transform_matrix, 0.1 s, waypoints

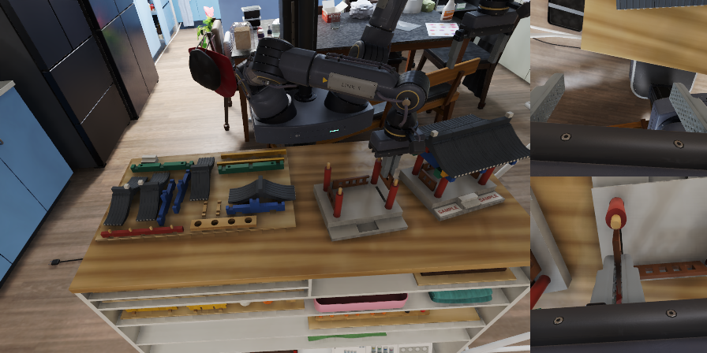R 540 79 114, 0 0 -100, 0 -100 0, 5. L 340 372 287, 0 0 -100, 0 -100 0, 110. Base. Camera 1066 -274 650, -73 5 -68, 14 99 -8
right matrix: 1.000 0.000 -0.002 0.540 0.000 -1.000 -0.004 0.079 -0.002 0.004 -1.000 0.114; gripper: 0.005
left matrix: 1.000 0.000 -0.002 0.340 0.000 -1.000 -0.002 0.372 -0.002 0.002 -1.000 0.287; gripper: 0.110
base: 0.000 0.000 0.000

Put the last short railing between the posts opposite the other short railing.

right matrix: 1.000 0.001 0.000 0.539 0.001 -1.000 -0.002 0.078 0.000 0.002 -1.000 0.080; gripper: 0.000
left matrix: 1.000 0.000 -0.001 0.340 0.000 -1.000 -0.001 0.372 -0.001 0.001 -1.000 0.287
base: 0.000 0.001 0.001
